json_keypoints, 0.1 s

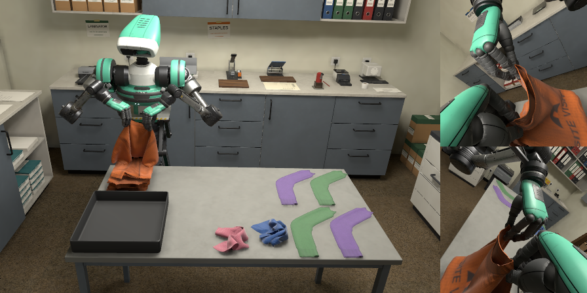R 429 -26 297, 3 17 -98, 20 97 17, 0, tips 13 43 125, 21 53 126, 2 49 126, -12 46 122, -28 49 109. L 428 78 275, 7 -15 -99, -43 89 -16, 0, tips 14 -40 125, 21 -53 126, 2 -49 125, -13 -47 121, -28 -49 109. Base. Camera 2142 345 1012, -90 5 -44, 4 100 3
{"right": {"points": [425.2, -46.8, 415.7, 427.0, -36.0, 295.8, 431.0, -16.7, 299.2], "thumb": [12.6, 43.1, 125.0], "index": [21.3, 52.8, 126.4], "middle": [1.5, 49.5, 126.2], "ring": [-12.3, 46.4, 122.0], "little": [-28.1, 48.9, 109.5]}, "left": {"points": [419.8, 95.4, 393.3, 424.1, 86.7, 273.3, 432.7, 68.9, 276.5], "thumb": [14.4, -40.3, 125.1], "index": [21.3, -52.6, 126.3], "middle": [2.2, -48.8, 125.5], "ring": [-13.0, -46.9, 121.2], "little": [-27.5, -49.0, 109.3]}, "base": [0.0, 0.0, 0.000]}

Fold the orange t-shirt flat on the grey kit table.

{"right": {"points": [428.7, -32.8, 417.3, 429.8, -22.0, 297.4, 432.6, -2.4, 300.9], "thumb": [18.8, 76.6, 108.7], "index": [18.8, 30.9, 116.8], "middle": [4.7, 38.8, 120.4], "ring": [-12.3, 47.2, 122.0], "little": [-28.0, 48.9, 109.5]}, "left": {"points": [421.8, 108.0, 388.1, 425.5, 100.0, 268.0, 434.8, 82.5, 271.1], "thumb": [18.8, -75.0, 108.1], "index": [19.0, -30.8, 117.3], "middle": [4.6, -39.7, 120.6], "ring": [-13.0, -47.6, 121.7], "little": [-27.9, -49.2, 109.2]}, "base": [0.0, -0.1, 0.000]}
